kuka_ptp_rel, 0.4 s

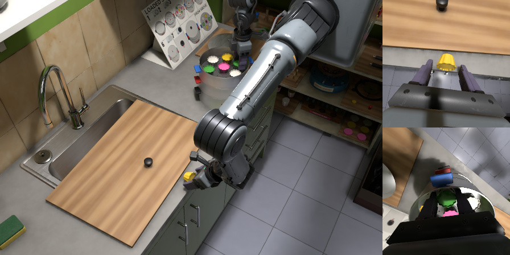R joints 86 19 -116 115 -67 -14 138, 333 -73 166, 0 0 -100, -71 70 0, 44. L joints 32 77 -122 108 42 -25 -106, 245 422 27, 62 -3 -79, -5 -100 0, 64. Torso joints 669. Base. Camera -164 1062 1138, 36 -56 -74, -85 -53 -1

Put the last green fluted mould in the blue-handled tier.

R: PTP_REL {A1 -0.41, A2 -0.08, A3 -0.26, A4 -0.43, A5 0.30, A6 -0.35, A7 -0.38}
R: GRIP(59.0)
L: PTP_REL {A1 -0.04, A2 -0.57, A3 0.19, A4 -0.72, A5 -0.26, A6 -0.04, A7 0.44}
L: GRIP(24.2)
